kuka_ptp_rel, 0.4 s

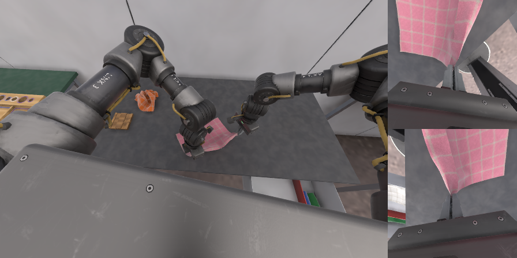R joints 94 17 -122 103 -59 -2 47, 479 -149 933, -1 1 -100, 79 61 -1, 2. L joints 89 0 -117 125 -67 -16 160, 319 59 933, 0 0 -100, -80 -60 0, 2. Torso joints 843. Base. Head 12 60. Camera 116 14 1522, 49 10 -87, 21 -98 0

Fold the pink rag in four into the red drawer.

R: PTP_REL {A1 -0.20, A2 -1.44, A3 0.26, A4 -2.65, A5 -0.09, A6 1.23, A7 -0.81}
R: GRIP(0.1)
L: PTP_REL {A1 0.18, A2 2.02, A3 -0.18, A4 -0.43, A5 0.44, A6 0.22, A7 -2.52}
L: GRIP(0.0)
